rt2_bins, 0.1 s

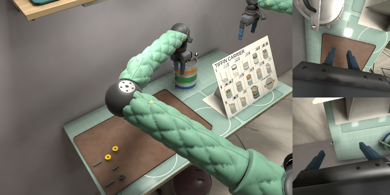R 732 -519 241, 0 0 -100, 1 100 0, 110. L 778 -24 214, 0 -1 -100, -100 6 0, 36. Base. Camera 65 690 946, 61 -42 -67, -62 -78 -8

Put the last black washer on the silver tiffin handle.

0 128 128 128 128 128 128 0 122 145 124 128 128 128 172 128 128 128
